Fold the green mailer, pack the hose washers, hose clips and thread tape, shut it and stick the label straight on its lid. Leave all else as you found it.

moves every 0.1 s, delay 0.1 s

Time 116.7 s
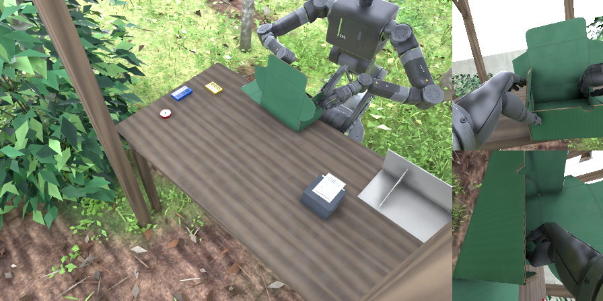C551 R552764548446578468526479406000t515544621i523556625m505555625r487553622l472555609e552743660 L604750524423562486540565565083t515499626i520404627m504399626r487402622l472402605e727746527

L493498500t500499500
hold
hold
R499515502
Lr500501500
R499515502502500499500 L498500501 B500501499
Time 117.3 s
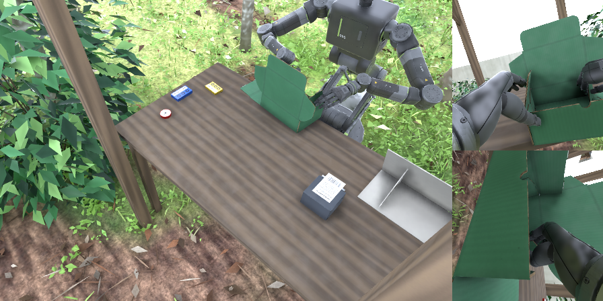C551 R552764548446578468526479406000t514544621i523556625m505555625r487553622l472555610e552744660 L602749523425564485544567560085t514501626i520403627m504398626r487402622l472402606e725744526

L498500502500500500500 B500503497
R498515502502499499500 L499500503500499500500 B501506495
L499500504500499500500 B501508493
R498515501503498499500 L499500504500498500500 B502510491
L500500504500498500500e497500500 B502512489
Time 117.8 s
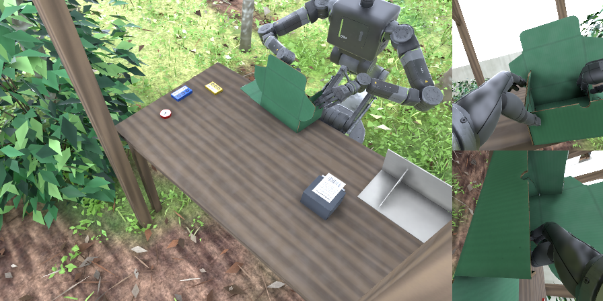C551 R552764548445577468526479406000t514544621i523557625m505555625r487554622l472556610e554744661 L602749524425564485544567560085t514501626i519403627m504398626r487403622l472402606e724745524

R498515502502498498500 L500500505500498500500 B502514488
R498515502502498498500 L500500505500498500500 B502515488
R498515503502497499500 L500501506500497500500 B502515487
R499515502502497499500 L500501506500497500500 B503516486
R499515502503497499500 L500501507500497500500 B503516486
